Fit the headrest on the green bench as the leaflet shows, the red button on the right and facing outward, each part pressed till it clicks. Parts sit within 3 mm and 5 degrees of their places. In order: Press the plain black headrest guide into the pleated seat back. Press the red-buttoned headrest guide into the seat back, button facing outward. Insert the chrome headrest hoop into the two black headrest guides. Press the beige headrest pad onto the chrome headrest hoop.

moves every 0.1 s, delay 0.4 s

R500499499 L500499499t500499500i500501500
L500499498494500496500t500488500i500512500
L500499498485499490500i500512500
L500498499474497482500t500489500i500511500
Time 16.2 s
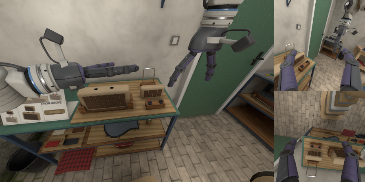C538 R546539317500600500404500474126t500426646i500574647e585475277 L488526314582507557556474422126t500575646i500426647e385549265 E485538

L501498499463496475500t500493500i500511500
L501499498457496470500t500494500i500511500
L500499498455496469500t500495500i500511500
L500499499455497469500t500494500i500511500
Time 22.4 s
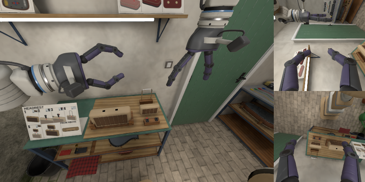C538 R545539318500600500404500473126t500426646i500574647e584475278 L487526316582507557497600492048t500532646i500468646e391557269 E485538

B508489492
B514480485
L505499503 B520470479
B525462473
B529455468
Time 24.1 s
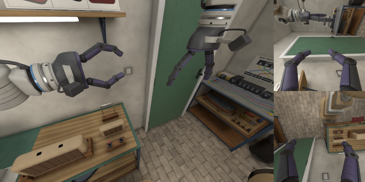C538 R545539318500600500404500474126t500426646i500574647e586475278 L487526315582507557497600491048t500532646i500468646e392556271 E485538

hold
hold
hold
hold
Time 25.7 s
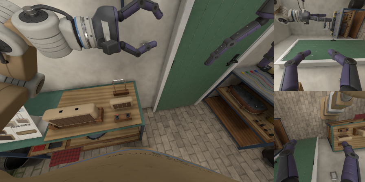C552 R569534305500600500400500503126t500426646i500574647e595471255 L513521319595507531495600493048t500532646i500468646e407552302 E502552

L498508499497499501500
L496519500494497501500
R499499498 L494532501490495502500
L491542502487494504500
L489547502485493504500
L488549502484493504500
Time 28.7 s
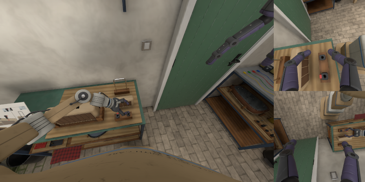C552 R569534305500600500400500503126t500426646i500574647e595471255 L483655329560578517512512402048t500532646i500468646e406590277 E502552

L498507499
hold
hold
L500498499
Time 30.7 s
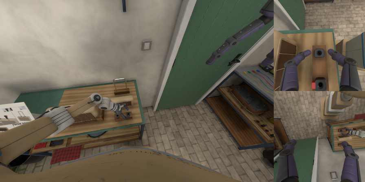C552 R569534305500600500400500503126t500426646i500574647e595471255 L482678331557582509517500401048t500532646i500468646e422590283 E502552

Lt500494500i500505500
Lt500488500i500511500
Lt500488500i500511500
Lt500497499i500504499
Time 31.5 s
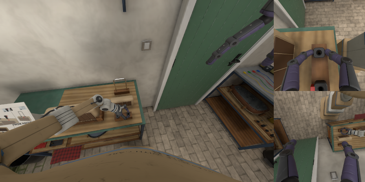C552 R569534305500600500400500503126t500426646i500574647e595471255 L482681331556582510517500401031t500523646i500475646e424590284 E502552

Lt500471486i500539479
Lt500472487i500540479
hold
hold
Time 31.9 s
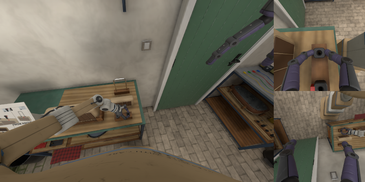C552 R569534305500600500400500503126t500426646i500574647e595471255 L482681331556582510517500401027t500521645i500478645e424590284 E502552

hold
hold
L499498498
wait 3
L500488498
L500476499
L498468499500499500500e476497498
L496464500500497499500
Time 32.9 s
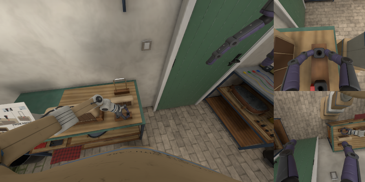C552 R569534305500600500400500503126t500426646i500574647e595471255 L482681331556582510517500401027t500521645i500478645e424590284 E502552

L490461502500492499500
L484460505500486500500
L480462506500483500500
L479465505500482499500
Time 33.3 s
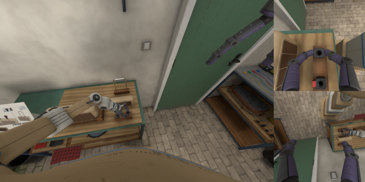C552 R569534305500600500400500503126t500426646i500574647e595471255 L481671331556582511518500402027t500521645i500478645e414590281 E502552

L476468503499482499500
L474470502499482499500
L472474501500482500500
L469477499500481500500
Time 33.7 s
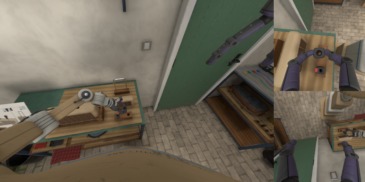C552 R569534305500600500400500503126t500426646i500574647e595471255 L475655334553582522538501407027t500521645i500478645e402590275 E502552

L467480497500482500500
L465482495500483500500
L463485494500482500500e476488485
L460487493500482500500e476487483
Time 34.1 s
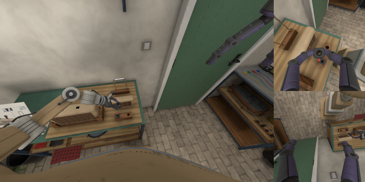C552 R569534305500600500400500503126t500426646i500574647e595471255 L463643335545582536562500421027t500521645i500478645e393588269 E502552

L457489491500482500500
L455490490500482500500e487500472
L453492489500482500500e502516465
L451495487500483501500e512524463
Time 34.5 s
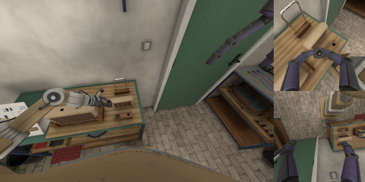C552 R569534305500600500400500503126t500426646i500574647e595471255 L447636334534582546580500441027t500521645i500478645e383584262 E502552

L448497485500483501500e510518465
L448498485500483501500e504509468
L448499485499484501500e497500471
L449500485499485501500
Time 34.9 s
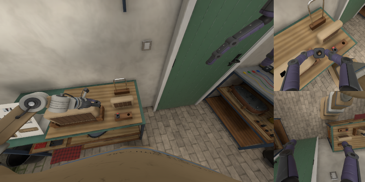C552 R569534305500600500400500503126t500426646i500574647e595471255 L427633330522582554593499464027t500521645i500478645e381587247 E502552

L449500485500486501500
L448500484500486501500
L449499484500487501500
L453499485500488500500
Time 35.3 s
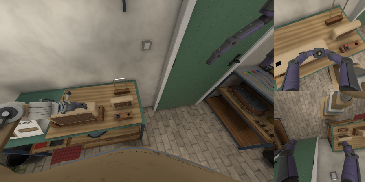C552 R569534305500600500400500503126t500426646i500574647e595471256 L404632324508582557599500486027t500521645i500478645e380588234 E502552

L459500487500490500500
L466500489500491501500
L476499492500493501500
L485498494500496501500
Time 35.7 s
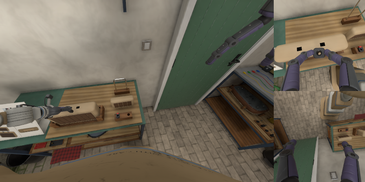C552 R569534305500600500400500503126t500426646i500574647e595471256 L382632318497582557600499505027t500521645i500478645e378584224 E502552

L493498496500498501500
hold
hold
hold
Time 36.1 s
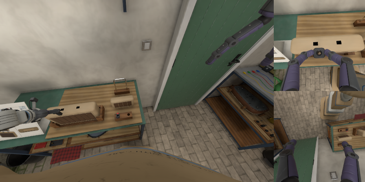C552 R569534305500600500400500503126t500426646i500574647e595471256 L368633314491582557599499517027t500521645i500478645e378583221 E502552

hold
hold
L502499500
hold
hold
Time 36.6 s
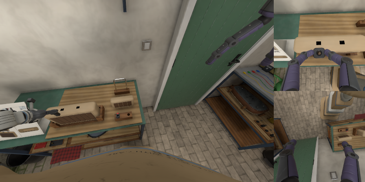C552 R569534305500600500400500503126t500426646i500574647e595471256 L367633314490582556598500518027t500521645i500478645e378583221 E502552

hold
L499498507
L497499516
L496500523499500500500
L495501524499500501500
L496501518
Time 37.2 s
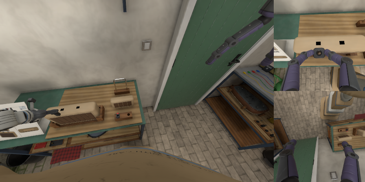C552 R569534305500600500400500503126t500426646i500574647e595471256 L367633315490582556598500518027t500521645i500478645e378583222 E502552

L498501511
L500503504500500500500
L501506500
L502507499
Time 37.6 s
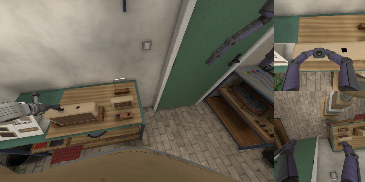C552 R569534305500600500400500503126t500426646i500574647e595471255 L364634325489583555598501518027t500521645i500478645e376583232 E502552

L501506499
L501503499
hold
hold
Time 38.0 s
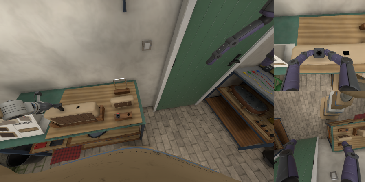C552 R569534305500600500400500503126t500426646i500574647e595471256 L364637326489583555598501518027t500521645i500478645e377584233 E502552

hold
L501506499
L501513499
L502516499
L502515499
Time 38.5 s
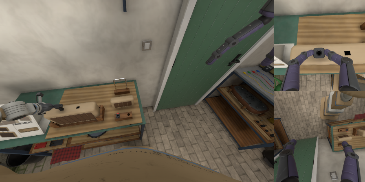C552 R569534305500600500400500503126t500426646i500574647e595471256 L364639326489583555598501518027t500521645i500477645e377584233 E502552

L502512498
L502508498
L502507499
L502506499
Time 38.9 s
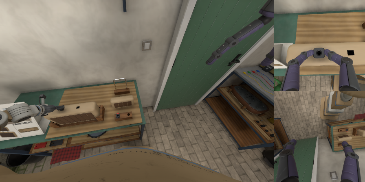C552 R569534305500600500400500503126t500426646i500574647e595471256 L364645326489583555598501518027t500521645i500477645e379587232 E502552

Lt500473488i500541478
hold
L502503499
hold
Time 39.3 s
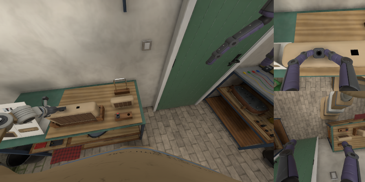C552 R569534305500600500400500503126t500426646i500574647e595471256 L364648327489582556598501518027t500521645i500477645e380588232 E502552

hold
L502499499
L502495499
hold
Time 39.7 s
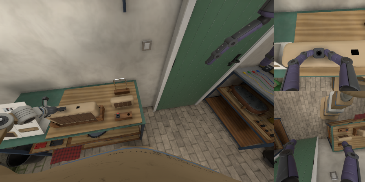C552 R569534305500600500400500503126t500426646i500574647e595471256 L364648327489582556598501518027t500521645i500477645e380588233 E502552

hold
hold
hold
Lt500480492i500533485
Lt500493498i500512497
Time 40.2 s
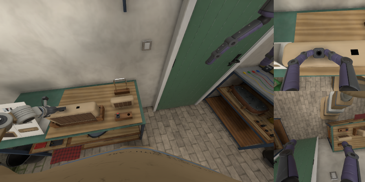C552 R570534305500600500400500503126t500426646i500574647e596471256 L364648326489583555598501518027t500521645i500477646e381588232 E502552

Lt500501500i500499500
Lt500503500i500497500
Lt500505500i500496500
Lt500510500i500494500
Li500493500
Lt500505501i500496500
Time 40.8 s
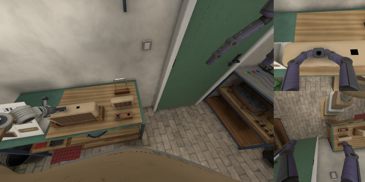C552 R570534305500600500400500503126t500426646i500574647e596471256 L364648326489583555598501518031t500522645i500474646e381588232 E502552

L500497499t500502501i500499500
L500490499
L501483499
L502479498
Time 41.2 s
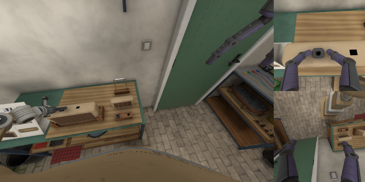C552 R569534305500600500400500503126t500426646i500574647e595471256 L364648326489583555598501518047t500531645i500468646e380588232 E502552

L501477498
L501480499
L501485500
L501492499
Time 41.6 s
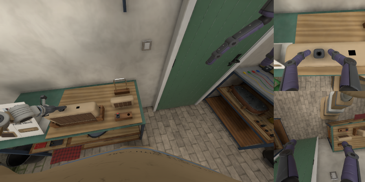C552 R569534305500600500400500503126t500426646i500574647e595471256 L364643326489583555598501518048t500532646i500468646e379586232 E502552

hold
hold
hold
L510500494t500497500i500503500
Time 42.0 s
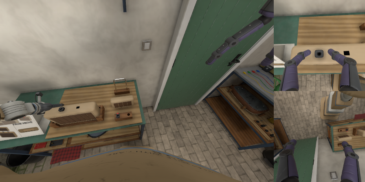C552 R569534305500600500400500503126t500426646i500574647e595471256 L364636326489583555598501518048t500533646i500468646e377584233 E502552

L522503489t500492498i500511498e505505490
L535505485t500496499i500505499
L546505483t500502500i500499500
L551504486501500500500t500504501i500495501
L554503489e527521493
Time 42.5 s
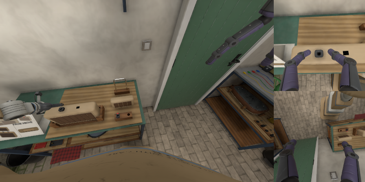C552 R569534305500600500400500503126t500426646i500574647e595471256 L367637325489583555598501518045t500531646i500469646e378585231 E502552

L554502492e541530498
L554502495e549531500
L551503498e550527498
L546503500501500500500e533514491
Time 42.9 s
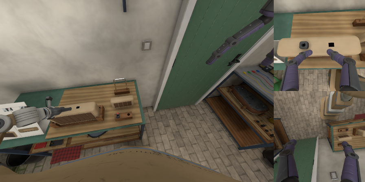C552 R569534305500600500400500503126t500426646i500574647e595471256 L386639319489582556598501518043t500530646i500471646e387592225 E502552

L542503501e497498492
L537503501501500499500e463483507
L534506500e450477526
L532508500e455477544
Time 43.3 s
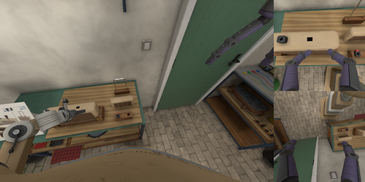C552 R569534305500600500400500503126t500426646i500574647e595471256 L408641318489582556598501518044t500531646i500470646e405603223 E502552

L530510500e470480555
L530510500e486484557
L532512500e501490554
L539517501e518499548
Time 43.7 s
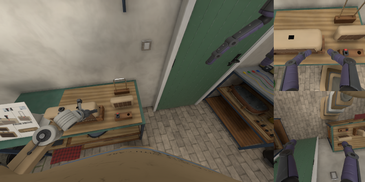C552 R569534305500600500400500503126t500426646i500574647e594471256 L424643319490582556598500518044t500531646i500470646e389595234 E502552

L545523504e532509538
L546528506e542520519
L542532506e546525503
L534532505
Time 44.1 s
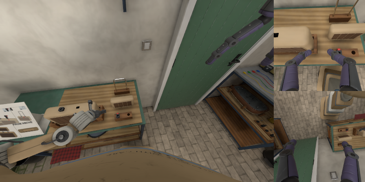C552 R569534305500600500400500503126t500426646i500574647e595471255 L437649321489582557598500519044t500531646i500470646e388590258 E502552

L526528505
L517521503
L511514501
L505506499
